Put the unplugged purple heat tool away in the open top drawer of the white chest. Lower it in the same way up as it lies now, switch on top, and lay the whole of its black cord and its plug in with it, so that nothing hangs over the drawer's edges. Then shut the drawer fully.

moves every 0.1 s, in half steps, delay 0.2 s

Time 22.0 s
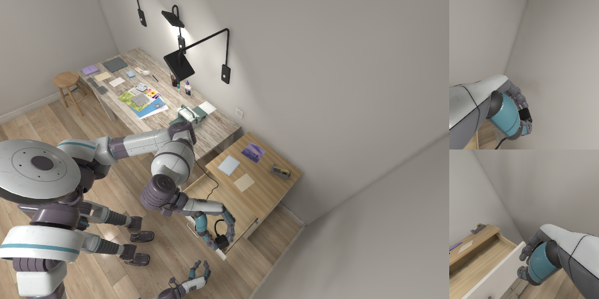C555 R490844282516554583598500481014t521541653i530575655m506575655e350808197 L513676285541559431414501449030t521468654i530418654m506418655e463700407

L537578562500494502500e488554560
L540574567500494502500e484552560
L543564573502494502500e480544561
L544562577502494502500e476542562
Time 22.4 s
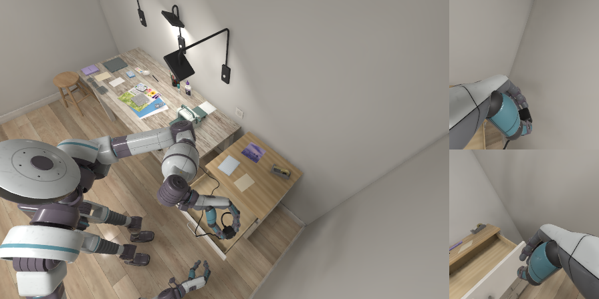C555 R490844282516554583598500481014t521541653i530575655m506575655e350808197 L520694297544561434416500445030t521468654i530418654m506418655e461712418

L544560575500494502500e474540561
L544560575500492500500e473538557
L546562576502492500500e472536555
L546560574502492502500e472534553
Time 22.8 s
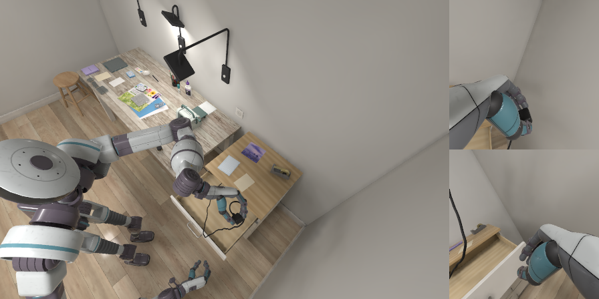C555 R490844282516554583598500481014t521541653i530575655m506575655e350808197 L530708314546562436419500441030t521468654i530418654m506418655e456722432

L544558575500492502500e471532549
L542562575500494500500e469534547
L538568574502494500500e466534546
L531572573502492502500e466534544
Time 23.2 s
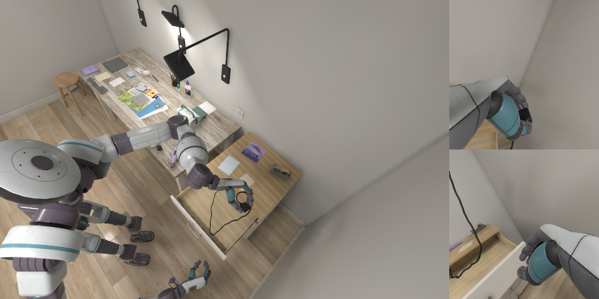C555 R490844282516554583598500481014t521541653i530575655m506575655e350808197 L540722331549563440423500437030t521468654i530418654m506418655e450729443

L520576567502492502500e466536542
L513586563502494500500e463540540
L501588557500494500500e459540541
L493590555500494500500e459538539
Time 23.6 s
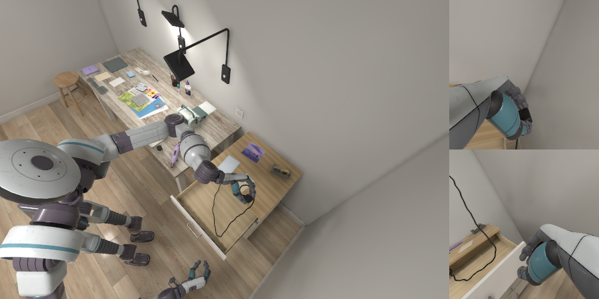C555 R490845282516554583598500481014t521541653i530575655m506575655e350808197 L546739346551564443426500433030t521468654i530418654m506418655e442737452

L485594548502494500500e458540535
L480596543e458540533
L476596542500496500500e455538532
L474598542500494502500e457538529
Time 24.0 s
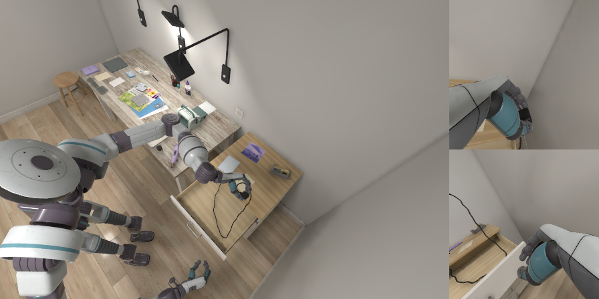C555 R490844282516554583598500481014t521541653i530575655m506575655e350808197 L544759358554564446428501430030t521468654i530418654m506418655e433746461

L474594540e458534525
L471598539502496502500e458534525
L468596535502496502500e458532523
L466594533500496502500e459532519
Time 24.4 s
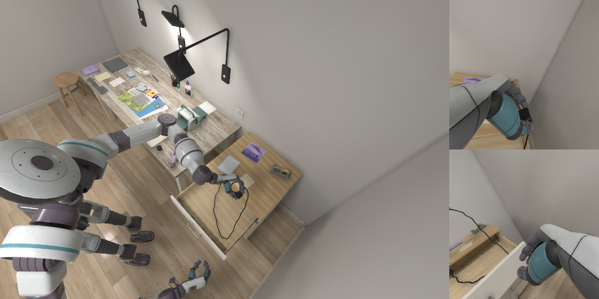C555 R490844282516554583598500481014t521541653i530575655m506575655e350808197 L539780367555565448430501428030t521468654i530418654m506418655e424754467

L464594532500496502500e459530519
L459596531500494502500e460530516
L457594527500494502500e462530514
L454594526502494502500e464530512
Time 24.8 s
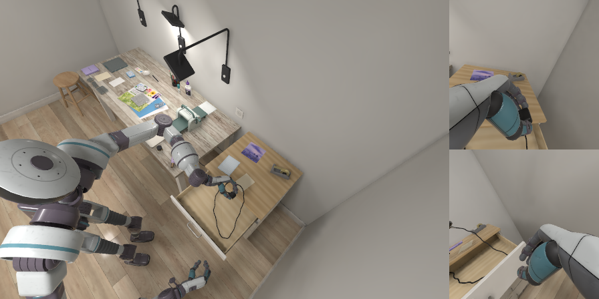C555 R490844282516554583598500481014t521541653i530575655m506575655e350808197 L531801374556566450433501426030t521468654i530418654m506418655e415761472

L456596525502494502500e465530507
L459594521501494504500e468532503
L465596517501494504500e475534497
L470596512502494502500e480536492
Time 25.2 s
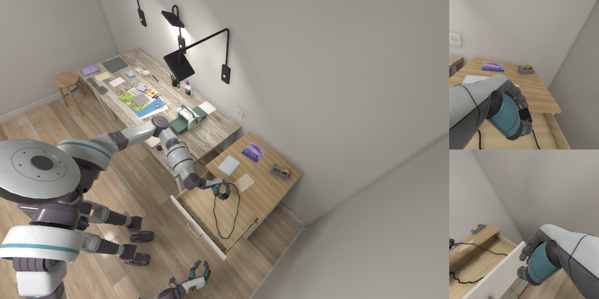C555 R490844282516554583598500481014t521541653i530575655m506575655e350808197 L522822380557567453436501423030t521468654i530418654m506418655e406767474

L479586508502496502500e485534489
L487576505e489530488
L491574504e491528487
L495570503e495528485
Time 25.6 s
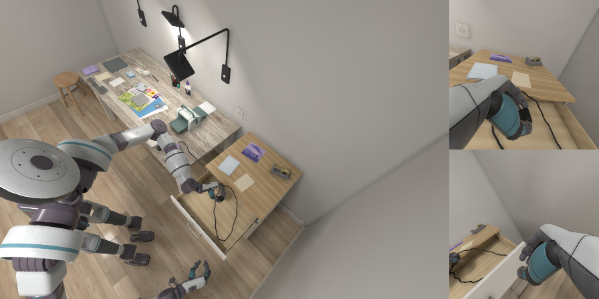C555 R490844282516554583598500481014t521541653i530575655m506575655e350808197 L516842383557569456439500421030t521468654i530418654m506418655e402775473

L496570501e496530482
L500570498e498532480
L501562496
L502550498
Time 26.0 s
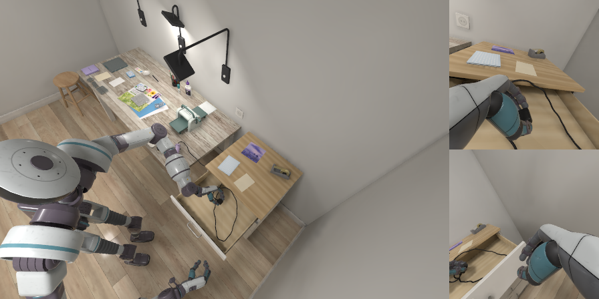C555 R490844282516554583598500481014t521541653i530575655m506575655e350808197 L515858383557569456438500421030t521468654i530418654m506418655e401781469

L500528500e489522486
L500510500e493512493
hold
hold
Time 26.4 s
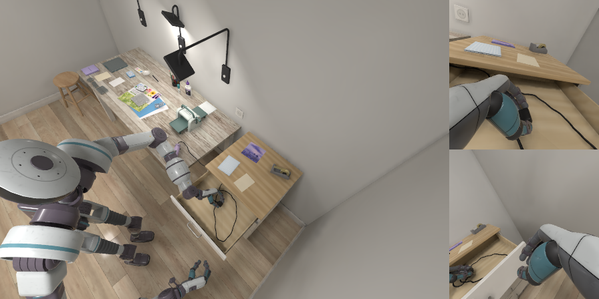C555 R490844282516554583598500481014t521541653i530575655m506575655e350808197 L515867382557569456438500421030t522468654i530418655m506418654e399788465

L500500500
Lt502476494i499516496m500508498
Lt500492498i500505499m500503499
Lt500501500i500499500m500499500
hold
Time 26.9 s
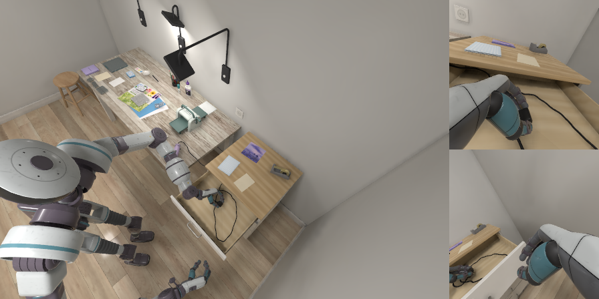C555 R490844282516554583598500481014t521541653i530575655m506575655e350808197 L515867382557569456438500421030t522468654i530418655m506418654e399788465

Li500499500m500499500
Lt500500499m500499500
Lt500502500i500497500m500497500
Lt500506500i500493500m500493500
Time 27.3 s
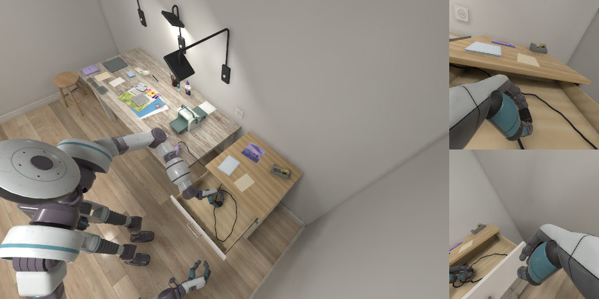C555 R490844282516554583598500481014t521541653i530575655m506575655e350808197 L515867382557569456438500421034t522471654i530416655m506416654e399788465

Lt500509500i500489499m500490500
Lt500510500i500489500m500489500
Lt500509500i500490500m500489500
Lt500510500i499490500m500489500
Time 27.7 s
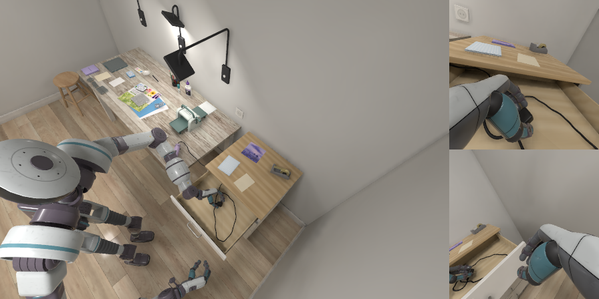C555 R490844282516554583598500481014t521541653i530575655m506575655e350808197 L515867382557569456438500421046t522475654i530410655m506410654e399788465

Lt500510500i499490500m500489500
Lt500511500i500489500m500489500
Lt500511500i500489500m500489500
Lt500509500i500491500m500492500
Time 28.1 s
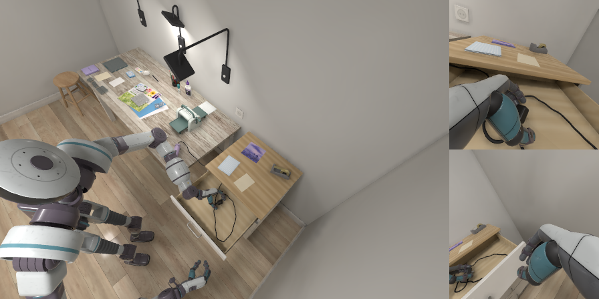C555 R490844282516554583598500481014t521541653i530575655m506575655e350808197 L515867382557569456438500421071t521487654i530397655m506396654e399788465

hold
hold
hold
hold
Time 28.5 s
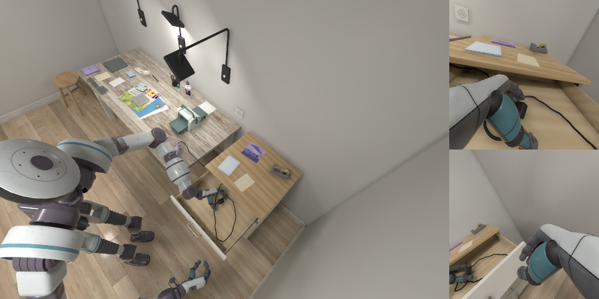C555 R490844282516554583598500481014t521541653i530575655m506575655e350808197 L515867382557569456438500421094t521499654i530385655m506385655e399788465

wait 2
L500496500
L498478498500504500500
L495454497500508500500
L491430498500512500500e497456535
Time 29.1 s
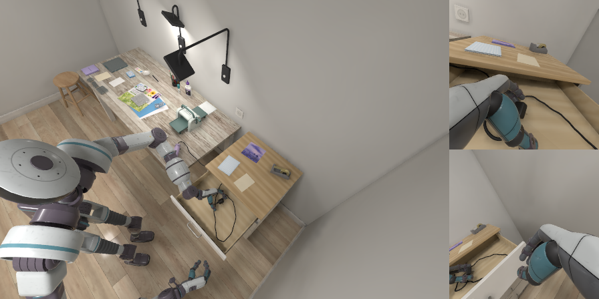C555 R490844282516554583598500481014t521541653i530575655m506575655e350808197 L515867382557569456438500421095t521500654i530384655m505385655e399788465

L485414499500516500500e495442546
L480408510500520500500e483432555
L470412521498522500500e470426561
L463422538496522499500e454420565
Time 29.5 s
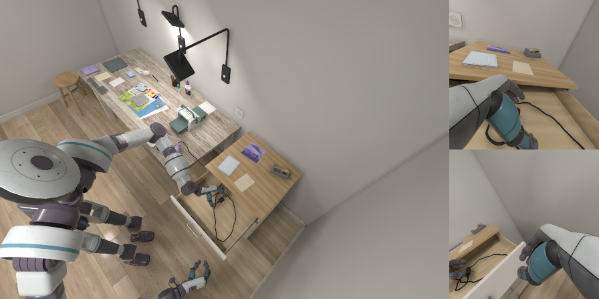C555 R490844282516554583598500481014t521541653i530575655m506575655e350808197 L513852382554569452432501426095t521500654i530384655m506385655e398779472

L457440552491524498500
L458456564487524497500
L456474572485522495500
L459482578482520493500
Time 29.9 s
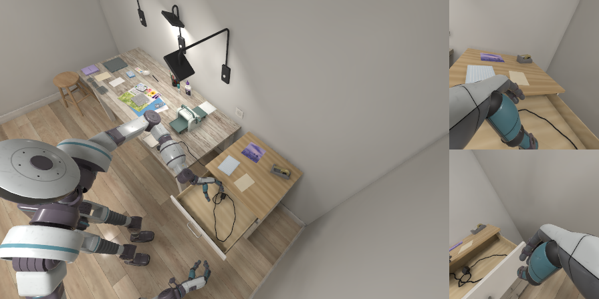C555 R490844282516554583598500481014t521541653i530575655m506575655e350808197 L505836388546567442421500438095t521500654i530384655m506385655e389763485

L460490575480518492500
L470496555485514495500
L483500534491508498500
L492498520495506497500e485488507
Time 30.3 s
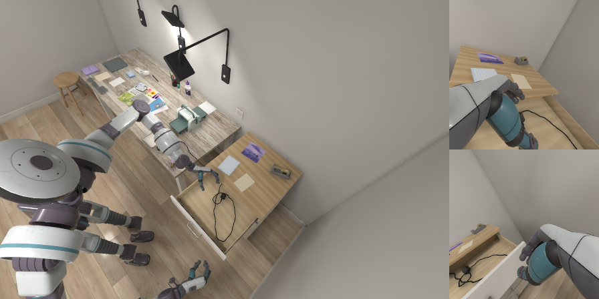C555 R490844282516554583598500481014t521541653i530575655m506575655e350808197 L496831403539558428413497451095t521500654i530384655m506385655e372752495

L491500518495504497500
L489500518496504499500
L488500519496504499500
L489498518495504497500
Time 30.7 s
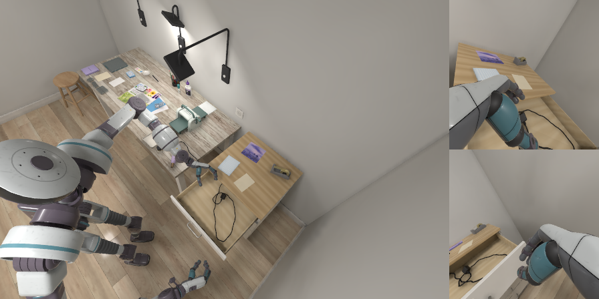C555 R490845282516554583598500481014t521541653i530575655m506575655e350808197 L493830409536554424410497456095t521500654i530384655m506385655e367749497

L489500518495504497500
L490498520496506499500
L488496523495506497500
L488496523497504496500
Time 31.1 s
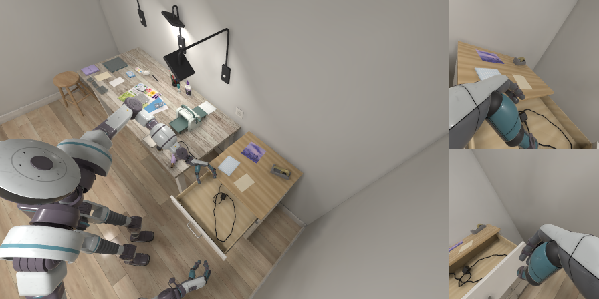C555 R490844282516554583598500481014t521541653i530575655m506575655e350808197 L490830413534551421409497459095t521500654i530384655m506385655e360752497

L484500524497504496500
L486496523495506497500
L484500524496506499500
L486496529495506497500e459526490
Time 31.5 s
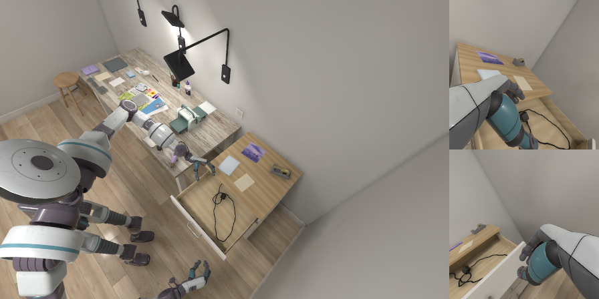C555 R490844282516554583598500481014t521541653i530575655m506575655e350808197 L486830418531548418407498463095t521500654i530384655m506385655e349760495

L474496540495508495500e451522490
L460492555495512495500e445510493
L450488567497514495500e449490500
L443484573499516494500
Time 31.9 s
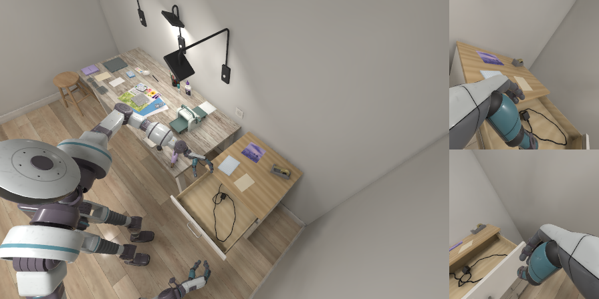C555 R490844282516554583598500481014t521541653i530575655m506575655e350808197 L482829425528546416405499468095t521500654i530384655m506385655e341763494

L440482574503516495500
L436480574505516497500
L433478571510516498500
L432478567512516500500e454460503
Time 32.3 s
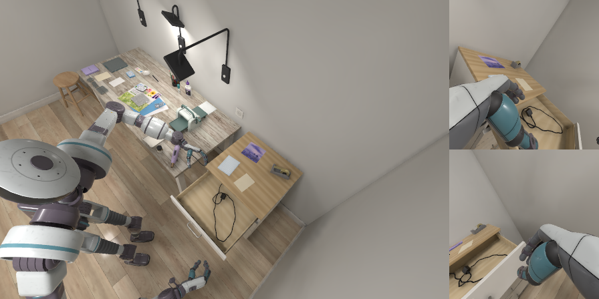C555 R490844282516554583598500481014t521541653i530575655m506575655e350808197 L470825440521545413403502478095t521500654i530384655m506385655e330758494

L432478565513516502500
L430476567515516501500
L428476568517516503500
L426478568517516505500
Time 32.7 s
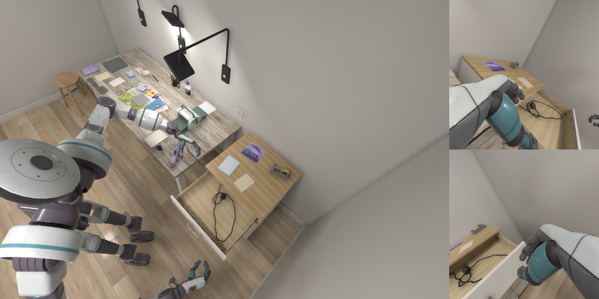C555 R490844282516554583598500481014t521541653i530575655m506575655e350808197 L454821456512553416401505488095t521500654i530384655m506385655e319750495

L426482568517516505500e457482490
L426494568517516505500e458498486
L432512565515516503500
L442538555511514504500
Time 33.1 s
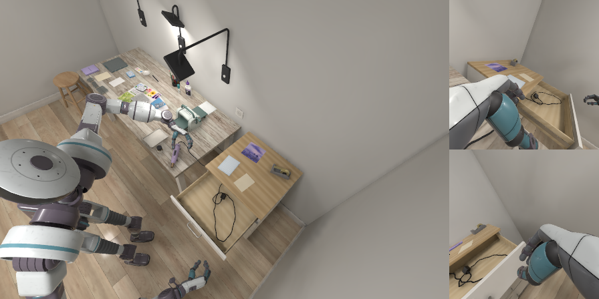C555 R490844282516554583598500481014t521541653i530575655m506575655e350808197 L438816471503564423400504499095t521500654i530384655m506385655e308743493

L459554541509510504500
L482556520
L497542505
L500522500
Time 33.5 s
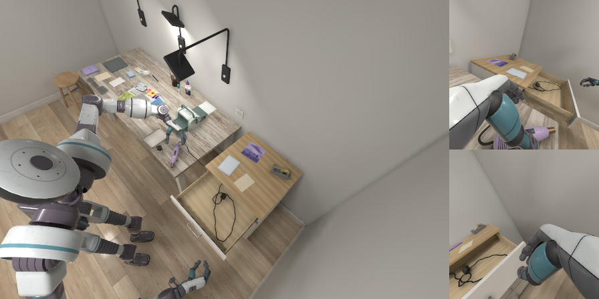C555 R490844282516554583598500481014t521541653i530575655m506575655e350808197 L424823483495570429400502509095t521500654i530384655m506385655e304744492

hold
hold
R500500500
hold
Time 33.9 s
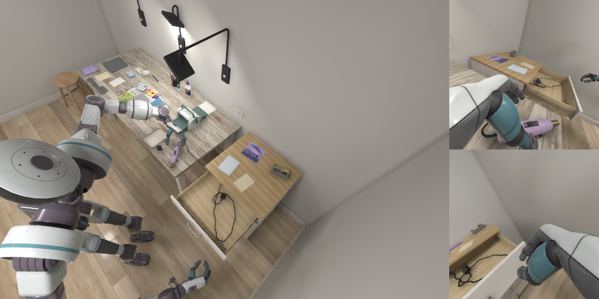C555 R490844282516554583598500481014t521541653i530575655m506575655e350808197 L424828484494571429400501509095t521500654i530384655m506385655e306746492

hold
L500500502
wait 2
L501518494m500501500
L501534485t500497500i500504500m500505500
L502544481
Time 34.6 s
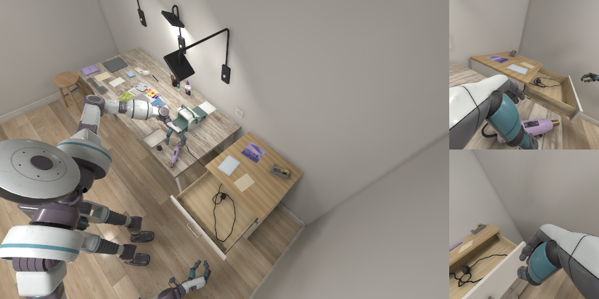C555 R490844282516554583598500481014t521541653i530575655m506575655e350808197 L424828484494571430400501509095t521500654i530384655m506385655e306745492

L504546479t500497500m500505500
L502544479t500497500i500504500m500505500
L500536482t500497500i500504500m500505500
L501530484t500497500i500504500m500505500
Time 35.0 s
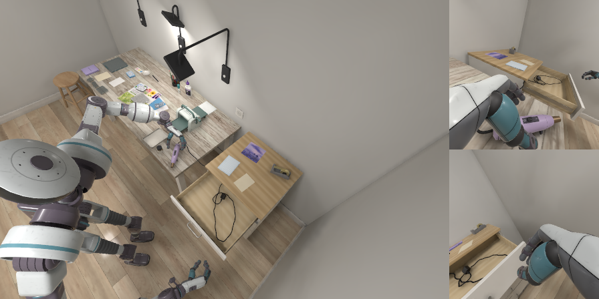C555 R490844282516554583598500481014t521541653i530575655m506575655e350808197 L424837480494571430400501510088t522497654i530388655m506389655e308748492

L499526486t500497500i500504500m500505500
L499522486t500497500i500504500m500505500
L499520486t500497500i500504500m500505500
Lt500497500i500504500m500505500
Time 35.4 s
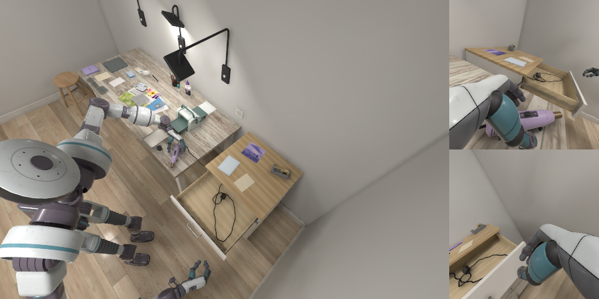C555 R490844282516554583598500481014t521541653i530575655m506575655e350808197 L424844477494571430400501510080t522494654i530392655m506395655e310751492

Lt500496500i500504500m500505500
L500500500i500504500m500505500
Lt500496500i500505500m500505500
Lt500496500i500505500m500505500
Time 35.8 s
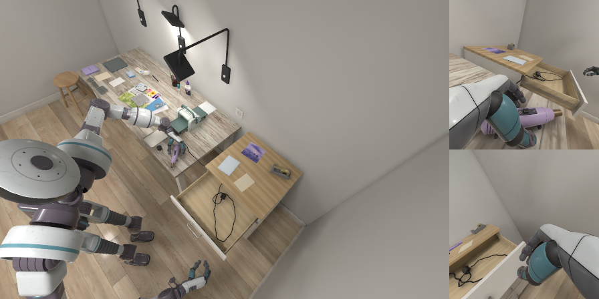C555 R490844282516554583598500481014t521541653i530575655m506575655e350808197 L424847475494571430400501510071t522490654i529397655m506401655e310752492

Lt500496500i500505500m500505500
Lt500496500i500505500m500505500
Lt500496500i500505500m500505500
Lt500495500i500506500m500505500
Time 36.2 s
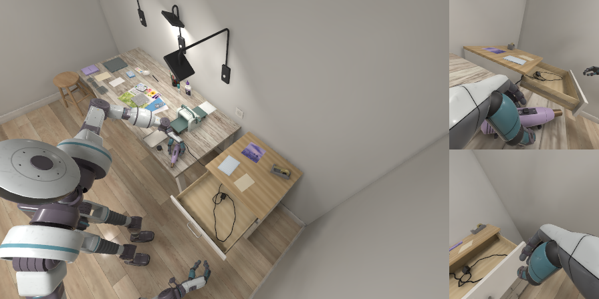C555 R490844282516554583598500481014t521541653i530575655m506575655e350808197 L424847475494571430400501510060t522486654i529403655m506408655e310752492

Lt500495500i500506500m500505500
Lt500495500i500506500m500505500
Lt500495500i500506500m500505500
Lt500494500i500506500m500500499
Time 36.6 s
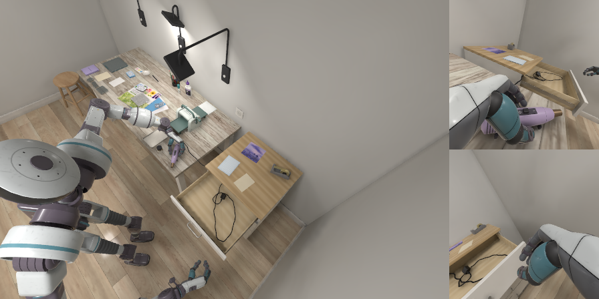C555 R490844282516554583598500481014t521541653i530575655m506575655e350808197 L424847475494571430400501510049t522481654i529410655m506414655e310752492

Lt500499500i500506500m500499500
Li501506500
Lt500491498i500505498m500503499
Lt502474494i500514495m500508497
